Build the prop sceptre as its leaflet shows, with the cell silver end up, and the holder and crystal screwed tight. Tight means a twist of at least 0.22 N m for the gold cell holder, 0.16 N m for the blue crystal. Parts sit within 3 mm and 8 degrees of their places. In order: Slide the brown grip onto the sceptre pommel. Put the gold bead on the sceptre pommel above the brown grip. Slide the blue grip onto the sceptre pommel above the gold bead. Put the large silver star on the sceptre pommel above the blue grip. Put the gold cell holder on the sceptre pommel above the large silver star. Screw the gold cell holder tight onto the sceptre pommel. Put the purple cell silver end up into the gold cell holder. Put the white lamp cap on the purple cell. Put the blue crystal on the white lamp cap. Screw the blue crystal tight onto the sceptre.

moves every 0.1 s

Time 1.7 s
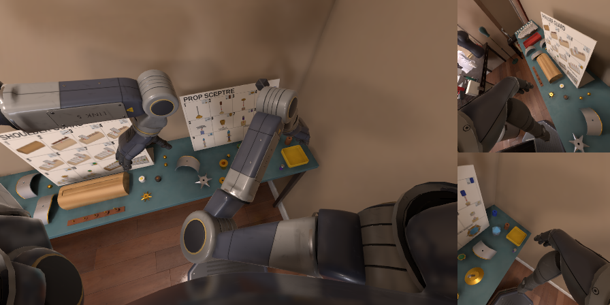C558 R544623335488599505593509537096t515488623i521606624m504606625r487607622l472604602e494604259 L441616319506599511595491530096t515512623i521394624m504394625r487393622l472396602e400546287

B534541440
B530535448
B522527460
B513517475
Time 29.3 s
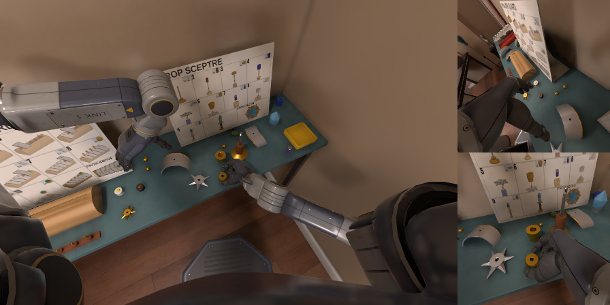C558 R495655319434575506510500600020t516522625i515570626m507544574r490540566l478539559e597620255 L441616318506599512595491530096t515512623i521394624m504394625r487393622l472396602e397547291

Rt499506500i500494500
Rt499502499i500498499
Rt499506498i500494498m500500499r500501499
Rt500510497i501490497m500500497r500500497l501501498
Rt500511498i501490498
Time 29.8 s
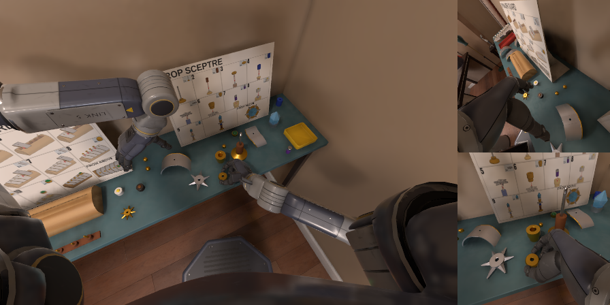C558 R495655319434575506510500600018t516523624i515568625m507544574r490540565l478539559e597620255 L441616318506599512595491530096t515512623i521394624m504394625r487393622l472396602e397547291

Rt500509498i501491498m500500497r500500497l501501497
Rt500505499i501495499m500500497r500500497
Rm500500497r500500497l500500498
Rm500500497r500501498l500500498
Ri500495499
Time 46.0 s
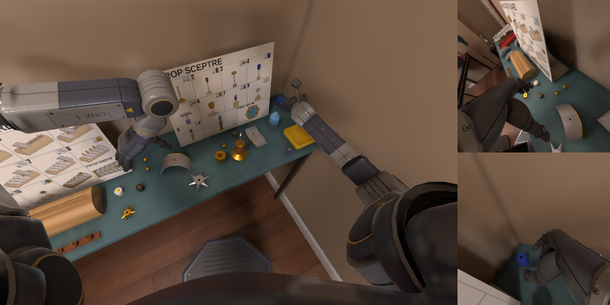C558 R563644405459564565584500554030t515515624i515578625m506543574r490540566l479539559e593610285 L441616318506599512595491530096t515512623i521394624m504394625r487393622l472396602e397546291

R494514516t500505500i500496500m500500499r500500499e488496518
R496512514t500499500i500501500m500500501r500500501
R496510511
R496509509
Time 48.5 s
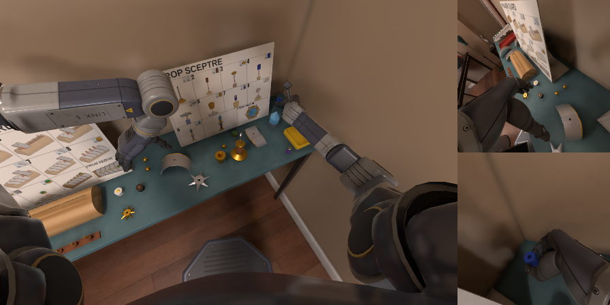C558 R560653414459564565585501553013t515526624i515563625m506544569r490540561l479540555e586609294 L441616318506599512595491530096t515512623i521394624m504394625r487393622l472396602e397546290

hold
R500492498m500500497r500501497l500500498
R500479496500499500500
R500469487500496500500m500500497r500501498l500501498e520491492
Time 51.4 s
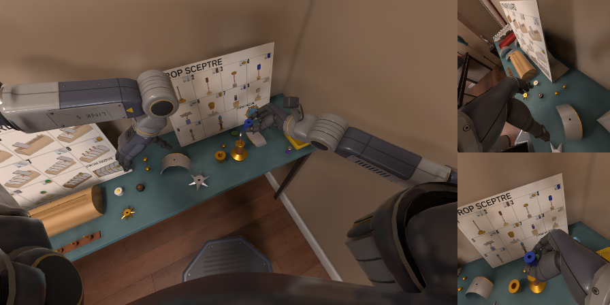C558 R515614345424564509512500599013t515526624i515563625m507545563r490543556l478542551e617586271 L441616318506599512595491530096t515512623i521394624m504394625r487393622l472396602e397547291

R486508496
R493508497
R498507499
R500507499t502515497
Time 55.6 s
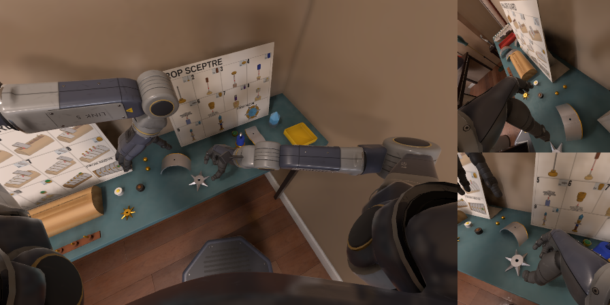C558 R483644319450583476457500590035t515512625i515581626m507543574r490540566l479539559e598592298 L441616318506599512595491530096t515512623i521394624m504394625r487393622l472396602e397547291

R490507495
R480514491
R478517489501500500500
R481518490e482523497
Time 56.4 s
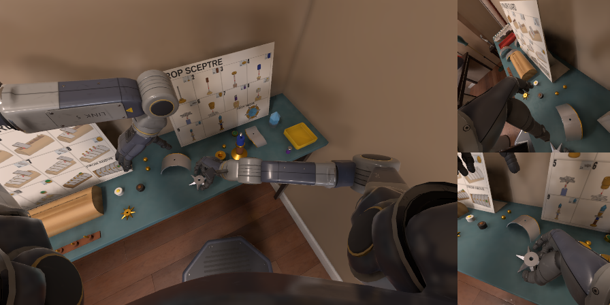C558 R473655315449583476457500590035t515512625i515581626m507543574r490540566l479539559e589605296 L441616318506599512595491530096t515512623i521394624m504394625r487393622l472396602e397547291

hold
hold
Rt500505500i500495500
hold
Ri500495500
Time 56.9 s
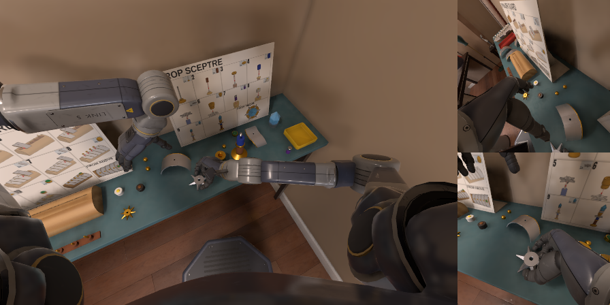C558 R473655315450583476457500590030t516515625i515578626m507543574r490540566l479539559e589605296 L441616318506599512595491530096t515512623i521394624m504394625r487393622l472396602e397547291

Rt499504500i500494500
Rt499504500i500494500
Rt499504500i500494500
Rt499505500i500494500
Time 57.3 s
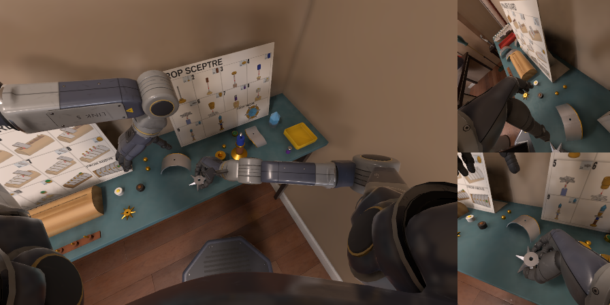C558 R473655315449583476457500590023t516519625i515571626m507543574r490540566l479539559e589605296 L441616318506599512595491530096t515512623i521394624m504394625r487393622l472396602e397547291

Rt499505500i500494500
Rt499506499i500493499
Rt499505499i500495499
Rt500509498i501491498m500500498r500500498l500500498
Rt500513497i501487496m500500497r500500497
Rm500500497r500500497l501500497
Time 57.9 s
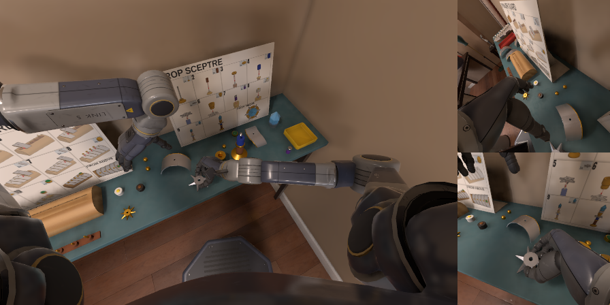C558 R473655315449583476457500590020t516521625i515568626m507543573r490540564l478539558e589605296 L441616318506599512595491530096t515512623i521394624m504394625r487393622l472396602e397547291

Rt500511498i501488497m500500497r500500497
Rt500513498m500500497r500500497l501501498
Rt500511498i502489498m500500497r500500497l501501498
Rt500513497i502488497m500500497r500500497l500500498
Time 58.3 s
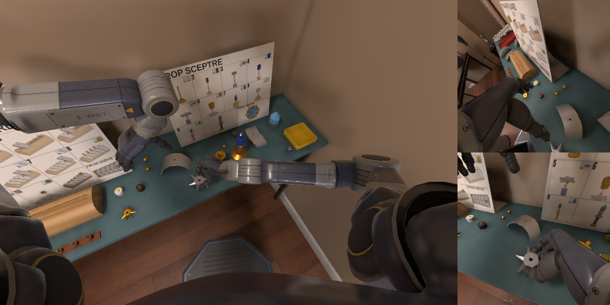C558 R473655315449583476457500590019t516521625i515568625m507544568r490540560l479540555e589605296 L441616318506599512595491530096t515512623i521394624m504394625r487393622l472396602e397547291

R501494499500501500500i502487497m500500497l500500498
R502481499t500511498i501489497m500500497r500501497l500500498
R508468497500504500500t500507499i501492498l500501498
R517461494500508500500t500506499i501493499m500501499r499502499l500501499e514492496
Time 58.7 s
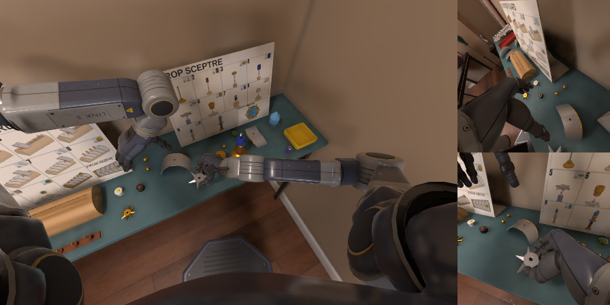C558 R475648315449583478460500592019t515521624i515568625m507544565r490541557l479540552e591604295 L441616318506599512595491530096t515512623i521394624m504394625r487393622l472396602e397547290

R526459497500510500500t500507499m500501501r499501501l500501500
R531460504500510500500t501509498i501492498l500500501
R533462512500509500500t501510499i501490498m499500500
R535465518500507500500t501511498i502489497m500500499r500501499l500500499e527469493
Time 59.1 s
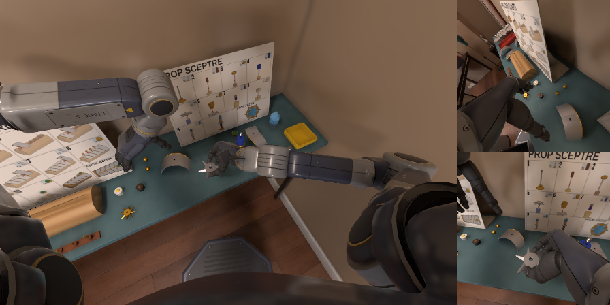C558 R487630317446583486474499597020t515521624i515568626m507544565r490542558l478541553e600597292 L441615318506599512595491530096t515512623i521394624m504394625r487393622l472396602e397546291

R535469523500506500500t501512498i502488497m500500498r500501498e527462493
R534471526499505500500t501511498i502489497e526463490
R534474529499504500500t501510498i501491498l500501499e523464488
R535478532500504500500t501507499i501494499l501500500e520466486
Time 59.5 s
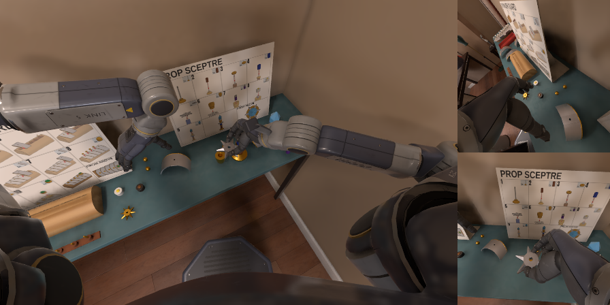C558 R501619327445583489481500598020t515521625i515568625m507544563r490543556l478541552e612582287 L441616318506599512595491530096t515512623i521394624m504394625r487393622l472396602e397547291

R534485534500503500500m500500502r500499502l501500501e516472486
R532493536500502500500l501499502e510479490
R527499533501502500500m500500503e505488494
R520502526e503493497
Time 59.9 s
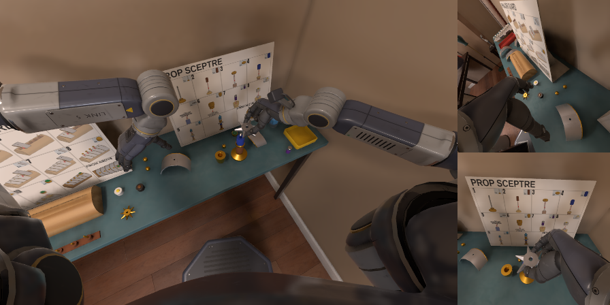C558 R515614343445583491485500599020t516521625i515568626m507544565r490542558l479541553e617572282 L441616318506599512595491530096t515512623i521394624m504394625r487393622l472396602e397546291

R512503515r500500501
R504501506l500500501
R500500500
hold
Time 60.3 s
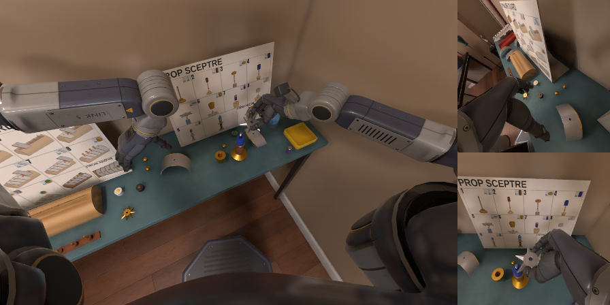C558 R519615349445583492485500599020t516521625i515568626m507544567r490542559l478541554e617571282 L441616318506599512595491530096t515512623i521394624m504394625r487393622l472396602e397546291

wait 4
R499500498
hold
hold
hold
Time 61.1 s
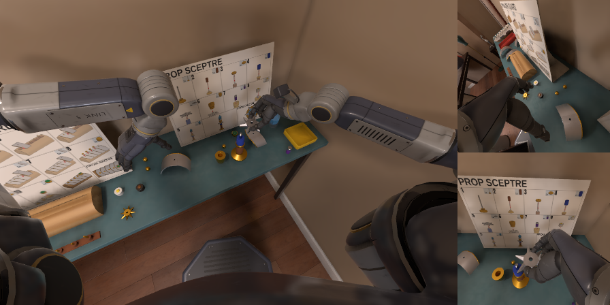C558 R519615348445583492486500599020t516521625i515568626m507544567r490542559l478541554e617572282 L441616318506599512595491530096t515512623i521394624m504394625r487393622l472396602e397546291

R489501494
R480504489
R479506489
R484508491
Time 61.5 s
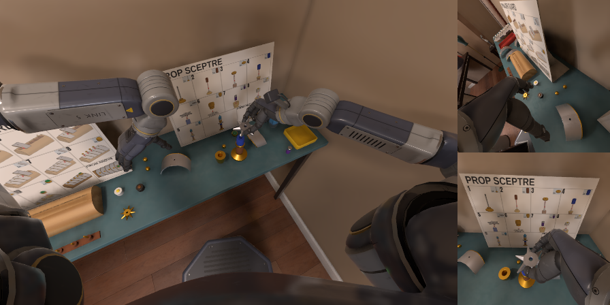C558 R513617345445583492486500599020t516521625i515568626m507544567r490542559l478541554e615575285 L441616318506599512595491530096t515512623i521394624m504394625r487393622l472396602e397546291

R491509494
R497508497
R500508499e499502501
R500507499
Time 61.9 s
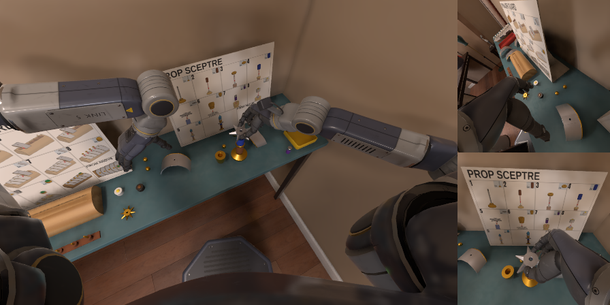C558 R510621344445583492486500599020t516521625i515568626m507544567r490542559l478541554e613578286 L441616318506599512595491530096t515512623i521394624m504394625r487393622l472396602e397546291

R499504499
hold
hold
hold
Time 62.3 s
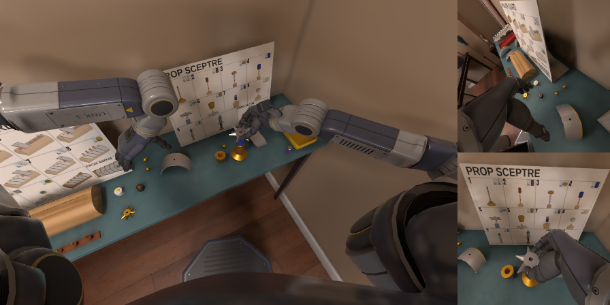C558 R510622344445583492486500599020t516521625i515568626m507544567r490542559l478541554e613579286 L441615318506599512595491530096t515512623i521394624m504394625r487393622l472396602e397546291

R500503499
R500508499
R500510499
R500509499
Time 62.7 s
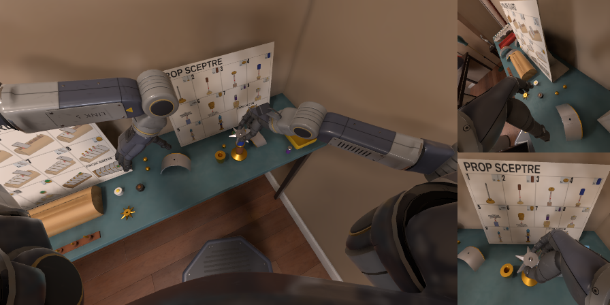C558 R510625344445583492486500599020t516521625i515568626m507544567r490542559l478541554e613581286 L441615318506599512595491530096t515512623i521394624m504394625r487393622l472396602e397546291

R500505499
hold
hold
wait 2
Rt502507499i500493498
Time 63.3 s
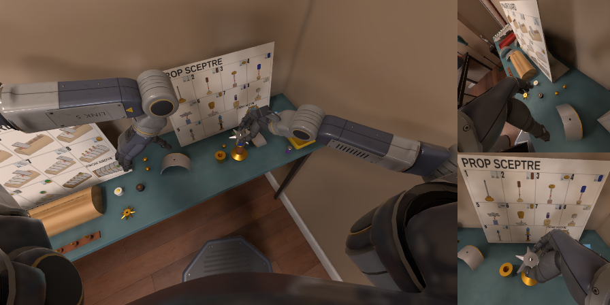C558 R510626344445583492486500599020t516521625i515568626m507544567r490542559l478541554e613582285 L441615318506599512595491530096t515512623i521394624m504394625r487393622l472396602e397546291

hold
hold
R500499499t500503500i501497500
R500499499500501500500t499500500i501500500
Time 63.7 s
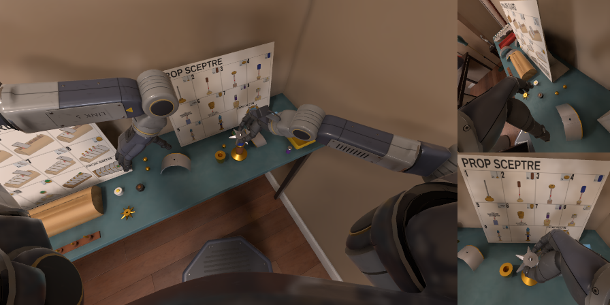C558 R511626344445583492486500599021t517521625i515569626m507544567r490542559l478541554e613582285 L441615318506599512595491530096t515512623i521394624m504394625r487393622l472396602e397546291

R501498499t499499500i500502500
R502496499t499497500i500503500
R506488500t500496500i500504500
R512482501t500493500i500509500m500500502r500500502l500500501
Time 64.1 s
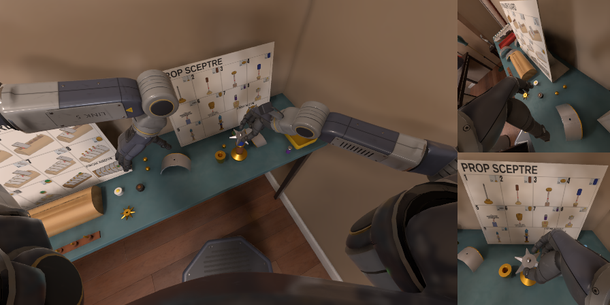C558 R513623344445583493487500599026t516517625i515573626m507544567r490542559l478541554e614580284 L441616318506599512595491530096t515512623i521394624m504394625r487393622l472396602e397546290

R524482502t499494500i500510500m500499504r500498503l500500502e513472488
R535484504500501502500i500507500m500499505r500499505l500500503e516473477
R541487505499506505500m500500505r500498503l500500502
R541489505499511508500r500500502l500500502
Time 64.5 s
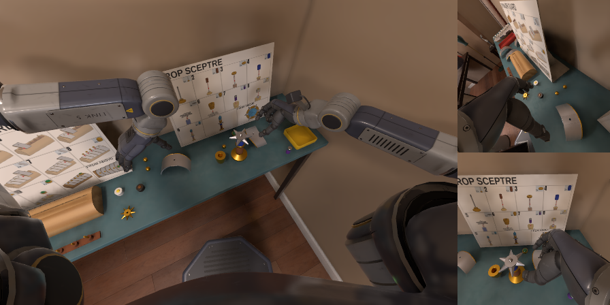C558 R528617347440580496493500600035t515512625i515581626m507544573r490540564l478541557e620571274 L441616318506599512595491530096t515512623i521394624m504394625r487393622l472396602e397547291

R539491504499514510500r500500502
R536492503500514510500t500501500e507506464
R529494502501511508500
R520496502501508505500l501499501
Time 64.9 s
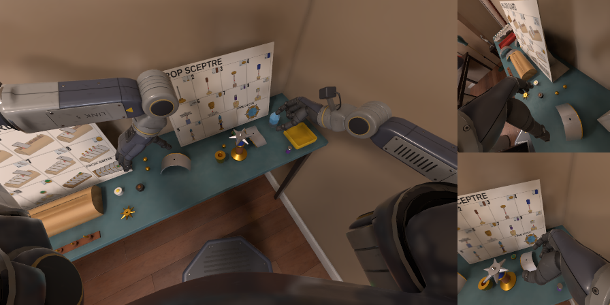C558 R542613349431571508511500599035t515513625i515581626m507544574r490540566l478541558e624574259 L441616318506599512595491530096t515512623i521394624m504394625r487393622l472396602e397547291

R510498501
R503499500500501501500m499500501
Rl500499501
hold
R499499498
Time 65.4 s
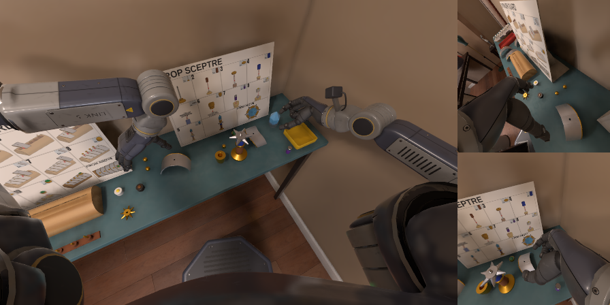C558 R543613350430570509513500599035t515513625i515581626m506544574r490540566l478539559e624575256 L441616318506599512595491530096t515512623i521394624m504394625r487393622l472396602e397546291

R499496498e500495502 L500496499e500497500
R499490499l501500500e500489502 L499490499e500491500
R499484499e500484502 L499484499e500484500
R499479499e500481502 L500479498e500480500
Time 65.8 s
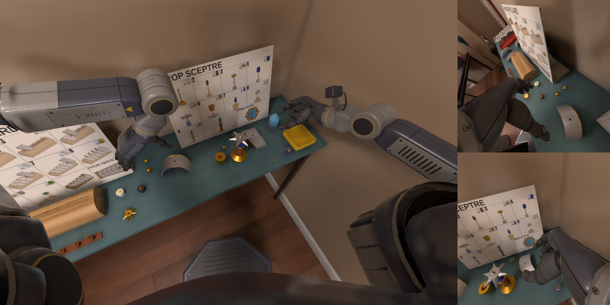C558 R543613350430570509513500599035t515513625i515581626m506544574r490540566l479539560e624574256 L441615318506599512595491530096t515512623i521394624m504394625r487393622l472396602e397546290

R500475498e500479502 L500476498e500479500
R500476498e500480502 L500477499e500480500
R500481499e500482502 L499481499e500483500
R499483500e499484502 L499483499e500484501
